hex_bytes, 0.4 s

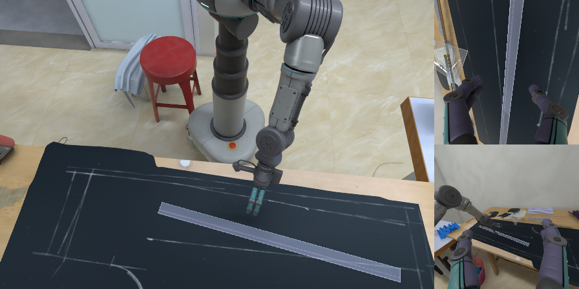R -145 372 554, 32 7 -94, -95 3 -32, 83, tips 0 -50 96, 8 49 97, -8 49 97. L 79 667 195, -19 84 -51, 23 55 80, 58, tips 0 34 96, 8 -35 97, -8 -34 97. Camera 769, -1 89 46, 100 1 0

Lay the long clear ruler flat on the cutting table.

8008008008008008000008008008008008008008008008008047AA6847897F77E5421800800800800800800800800800
